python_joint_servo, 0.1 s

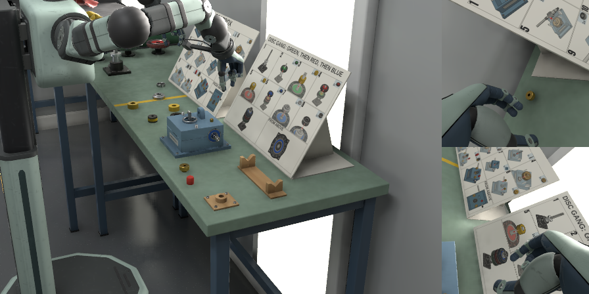R joints 162 71 27 117 50 -15 -79, 449 -311 172, 0 -1 -100, 82 58 0, 20, tips 13 16 105, 13 62 105, 5 37 62, -9 34 55. L joints 143 59 16 91 24 -21 -78, 535 402 110, 0 0 -100, -90 43 -1, 38, tips 12 -14 105, 20 -64 105, 5 -65 106, -8 -34 55. Torso joints 753. Base. Camera -194 -1726 695, 37 83 -42, 92 -40 1
right.servo_j([2.821, 1.247, 0.475, 2.046, 0.877, -0.266, -1.374])
right.gripper.move(0.020)
right.move_thumb(0.013, 0.016, 0.105)
right.move_index(0.013, 0.062, 0.105)
right.move_middle(0.005, 0.037, 0.062)
right.move_ring(-0.009, 0.034, 0.055)
left.servo_j([2.490, 1.037, 0.287, 1.592, 0.418, -0.365, -1.368])
left.gripper.move(0.038)
left.move_thumb(0.012, -0.014, 0.105)
left.move_index(0.020, -0.064, 0.105)
left.move_middle(0.005, -0.065, 0.106)
left.move_ring(-0.008, -0.034, 0.055)
torso.move(0.753)
base.move(0.000, 0.000, 0.000)

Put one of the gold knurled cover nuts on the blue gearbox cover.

right.servo_j([2.816, 1.244, 0.476, 2.043, 0.873, -0.267, -1.374])
right.move_index(0.013, 0.063, 0.105)
right.move_ring(-0.009, 0.034, 0.054)
left.servo_j([2.455, 1.018, 0.305, 1.573, 0.402, -0.367, -1.355])
left.move_thumb(0.013, -0.014, 0.105)
left.move_index(0.020, -0.065, 0.106)
left.move_middle(0.005, -0.065, 0.105)
left.move_ring(-0.008, -0.034, 0.056)
